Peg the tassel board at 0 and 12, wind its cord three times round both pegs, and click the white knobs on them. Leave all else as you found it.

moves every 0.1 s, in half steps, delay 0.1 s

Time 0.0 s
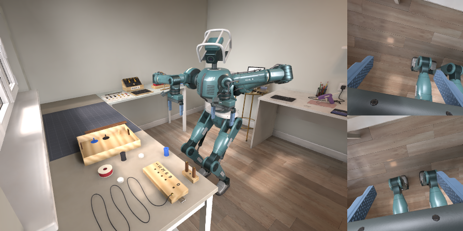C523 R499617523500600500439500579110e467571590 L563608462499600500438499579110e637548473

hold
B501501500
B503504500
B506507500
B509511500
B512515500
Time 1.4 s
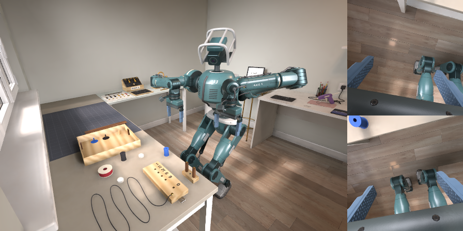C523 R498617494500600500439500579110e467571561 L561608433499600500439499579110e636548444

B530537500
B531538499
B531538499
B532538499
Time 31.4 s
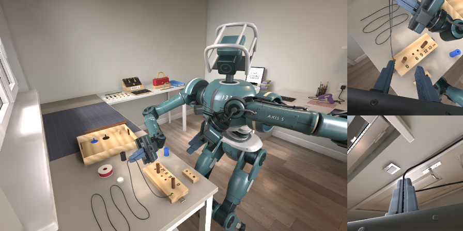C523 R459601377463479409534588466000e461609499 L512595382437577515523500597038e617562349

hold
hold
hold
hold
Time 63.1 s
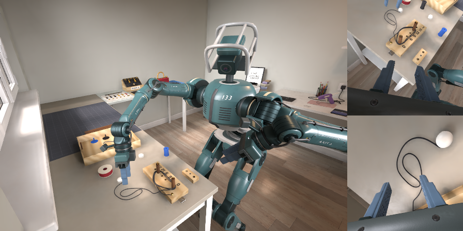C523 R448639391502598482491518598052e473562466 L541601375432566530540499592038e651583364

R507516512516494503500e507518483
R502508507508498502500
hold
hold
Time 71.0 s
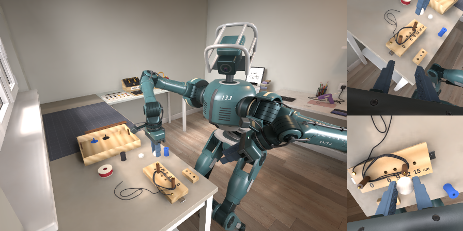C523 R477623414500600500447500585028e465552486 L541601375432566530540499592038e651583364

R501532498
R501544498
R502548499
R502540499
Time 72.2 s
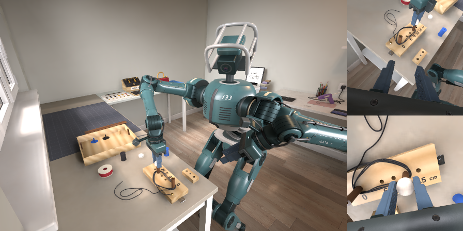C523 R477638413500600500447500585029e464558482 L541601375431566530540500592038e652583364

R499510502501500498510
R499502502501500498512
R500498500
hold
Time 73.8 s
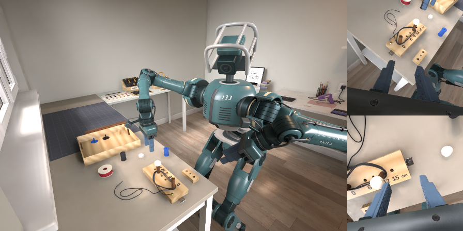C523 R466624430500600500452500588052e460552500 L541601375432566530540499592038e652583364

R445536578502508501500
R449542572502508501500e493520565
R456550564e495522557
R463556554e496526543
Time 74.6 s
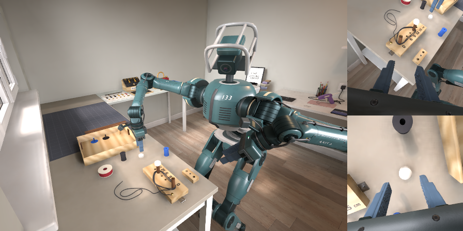C523 R449642455501600500457500590052e457562524 L541601375432566530540499592038e652583364

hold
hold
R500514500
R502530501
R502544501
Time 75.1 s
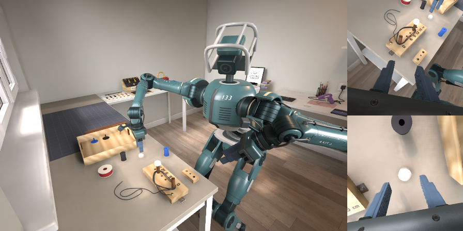C523 R449643455500600500457500590052e456562524 L541601375432566530540499592038e652583364

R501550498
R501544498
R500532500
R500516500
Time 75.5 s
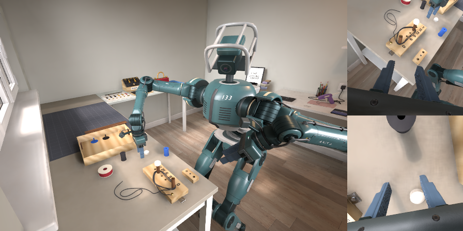C523 R449653454500600501457500590052e455567522 L541601375432566530540499592038e652583364

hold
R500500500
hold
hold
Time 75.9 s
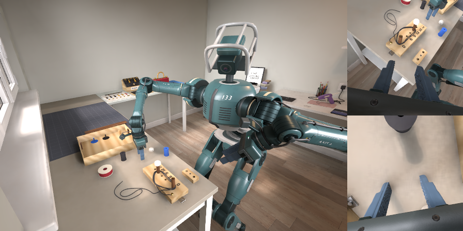C523 R449655454500600500457500590052e455568521 L541601375432566530540499592038e652583364

R500490500
R500472500
R503450505
R509436513
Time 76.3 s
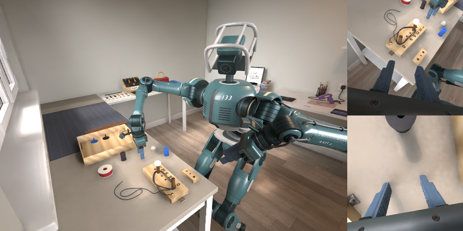C523 R449651455500600500457500590052e456565523 L541601375432566530540499592038e652583364

R525446528
R541472550
R544494555
R534502541500500500500
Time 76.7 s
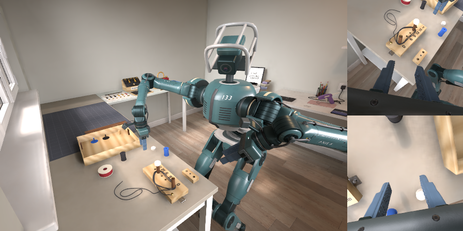C523 R456642462500600500457500590052e459563535 L541601375432566530540499592038e652583364

R520502523
R508502509
hold
hold
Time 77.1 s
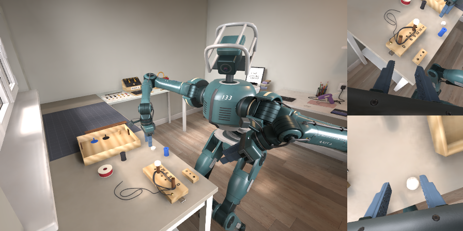C523 R460642467500600500457500590052e459564538 L541601375432566530540499592038e652583364

R501502502
R508508509
R516516517
R522526523e503526524
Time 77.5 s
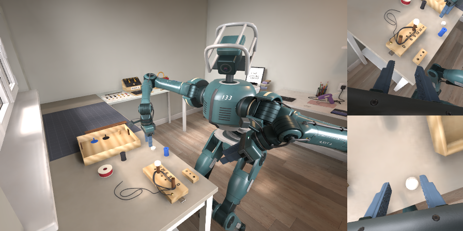C523 R460643467500600500457500590052e459564538 L541601375432566530540499592038e652583364

R522532525
R515536519
R508536509
R503534503
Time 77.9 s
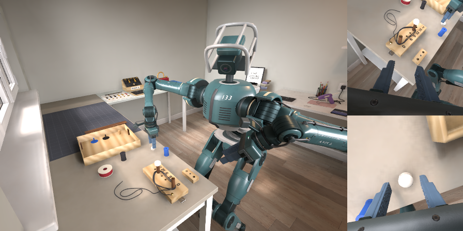C523 R464650472500600500457500590052e460569542 L541601375432566530540499592038e652583364

R500530500
hold
R500504500e500512500
Re500506500
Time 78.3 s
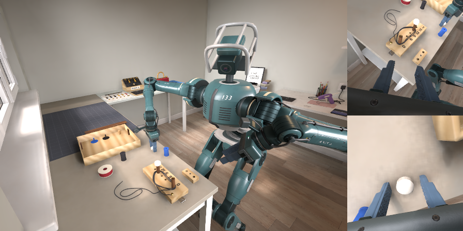C523 R465655473500600500457500590052e459571541 L541601375432566530540499592038e652583364

hold
hold
R500502500500500500460
R500502500500500500460
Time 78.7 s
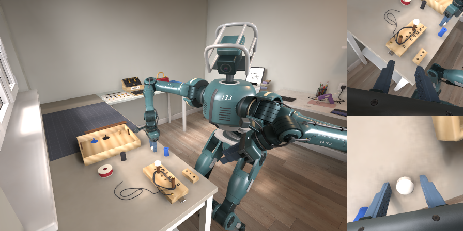C523 R465655473500600500457500590052e459572542 L541601375432566530540499592038e652583364

R500502500500500500460
R500502500500500500460
hold
hold
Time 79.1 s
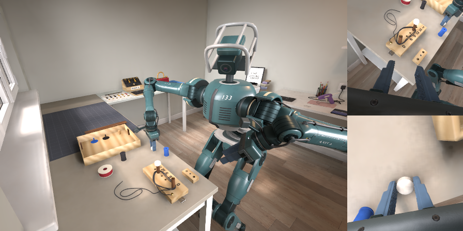C523 R465655472500600500457500590029e459572542 L541601375432566530540499592038e652583364

R500500500
R501486498
R501466496
R502440494
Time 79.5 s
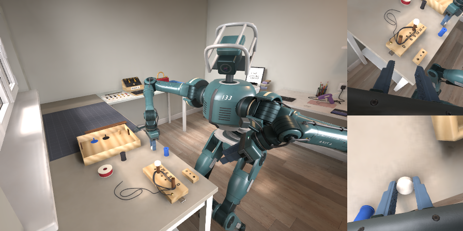C523 R465652472500600500457500590029e460571542 L541601375432566530540499592038e652583364

R503420490
R506412485
R509414478
R512426466502496499500
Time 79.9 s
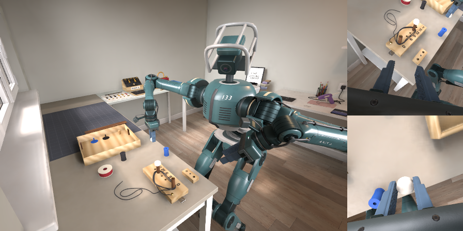C523 R466634469500600499457500590029e461565542 L541601375432566530540499592038e652583364

R518440455502492499500e492458456
R522458440500486500500
R528474427498480499500
R533488418500478500500
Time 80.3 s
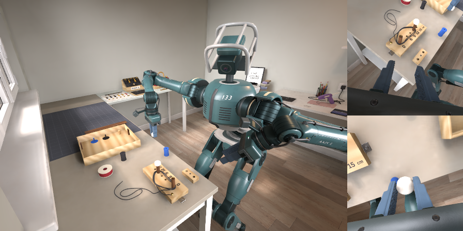C523 R471624456500600500448500585029e459558529 L541601375432566530540499592038e652583364

R533496410500478500500
R536500406498476499500e501486398
R537502405498476499500
R536502406500478500500
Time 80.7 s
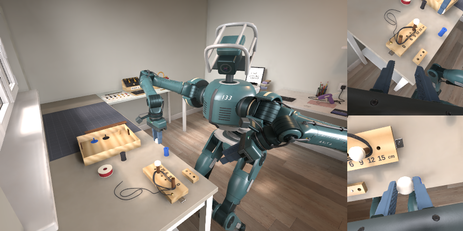C523 R477623438500600500435500576029e458555512 L541601375432566530540499592038e651583364

R536502406500478500500
R537500405498476499500
R537500405498476499500e531504409
R534500406498478499500
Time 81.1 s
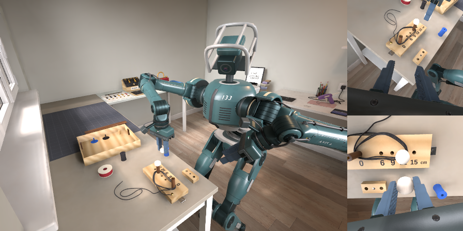C523 R486623415501600501421500562029e464556484 L541601375432566530540499592038e651583364

R534500408498478501500
R533500412498478501500
R531500417500480500500
R523500438500486500500
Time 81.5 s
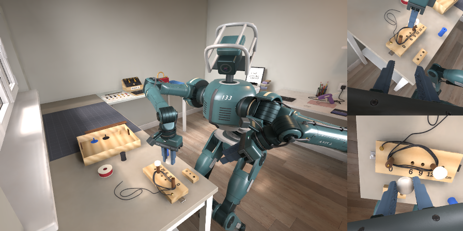C523 R493623395500600501412500548029e474560466 L541601375432566530540499592038e651583364

R514500460498490501500
R508500481
hold
hold
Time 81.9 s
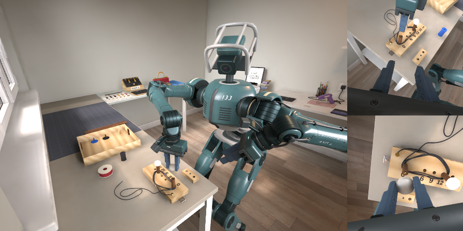C523 R496623390500600500410500544029e477561462 L541601375432566530540499592038e651583364

hold
hold
R498516499
R498532499
R498542499
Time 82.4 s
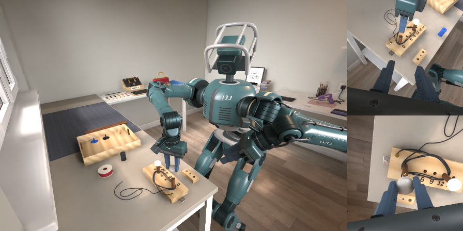C523 R495627390500600500410500544029e477563461 L541601375432566530540499592038e652583364

R498544499
R500538500
R500528500
R500524500
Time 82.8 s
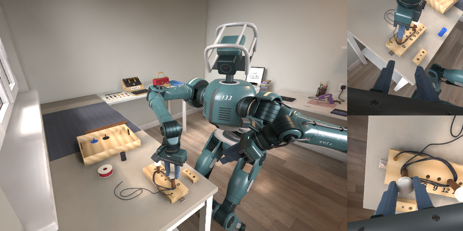C523 R495634390500600500410500544029e476566461 L541601375432566530540499592038e652583364

R500522500
R500522500
R498522499
R498522501e501506496
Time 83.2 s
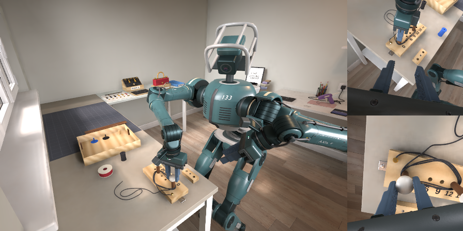C523 R495638389500600499410500544028e476569460 L541600375431566530540500592038e652583364

Re501506496
hold
hold
R496510499502500499510
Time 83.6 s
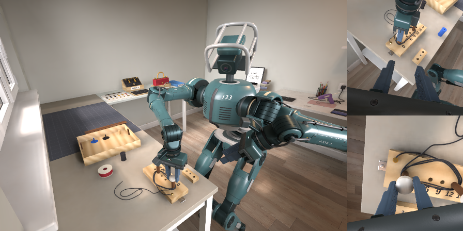C523 R496638390500600499410500544028e476568460 L541601375431566530540500592038e652583364

R496502499502500499512
R498500499
R502494501
hold
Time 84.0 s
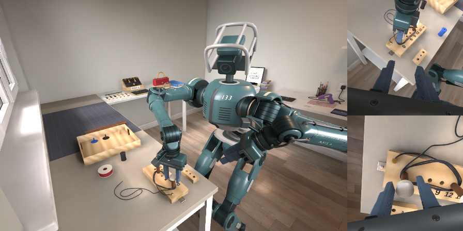C523 R495638389500600501410500544040e476568460 L541601375432566530540499592038e652583364

R500496500500500500512
R500482500
R500464500
R498440501
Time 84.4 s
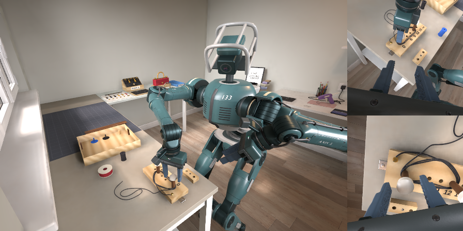C523 R495635389500600500410500544052e476568460 L541601375432566530540499592038e652583364

R498422508
R494422527
R490430549e477450548
R486444567
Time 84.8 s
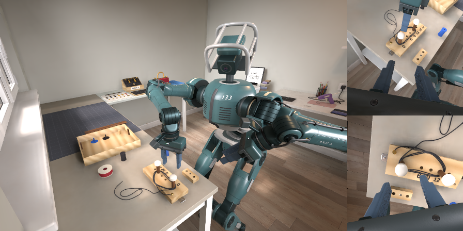C523 R494619394500600500410500544052e475560464 L541601375432566530540499592038e652583364

R486456573
R489468559
R493480538
R497492518
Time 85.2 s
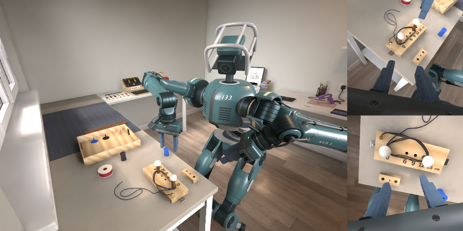C523 R492610407500600500410500544052e469552477 L541601375432566530540499592038e652583364

R498498506
hold
hold
hold
